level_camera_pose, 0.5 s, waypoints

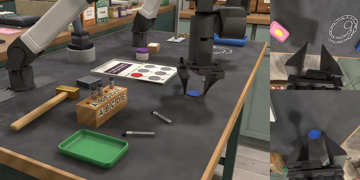R 160 291 718, 0 100 -9, 100 0 -3, 50. L 303 193 1068, -3 100 0, 57 2 82, 44. Camera 1154, 0 38 93, 100 -1 0
R540573429500600491600500497050 L576548517497600500557502582044

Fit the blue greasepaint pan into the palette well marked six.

R540571429500600491600500497032
